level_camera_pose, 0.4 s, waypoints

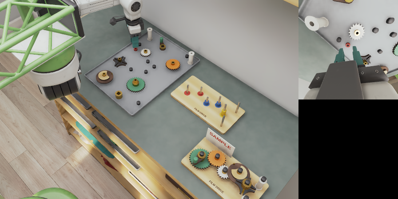R -86 1039 1120, 0 100 0, 27 0 -96, 29. Base. Camera 1916, -1 80 60, 100 2 0
R478760530500600500527500404029 B500500500

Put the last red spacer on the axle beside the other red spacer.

R478769530
